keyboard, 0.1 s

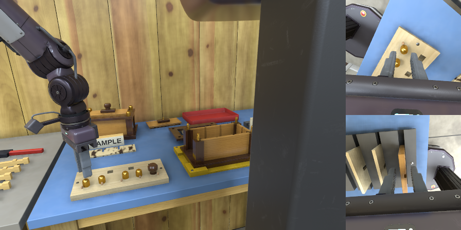R 457 283 665, 0 100 0, 26 0 -97, 28. L -238 287 491, 1 100 0, -66 0 75, 27. Base. Camera 351, -1 29 96, 100 4 0

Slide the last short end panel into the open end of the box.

R> f2 x28
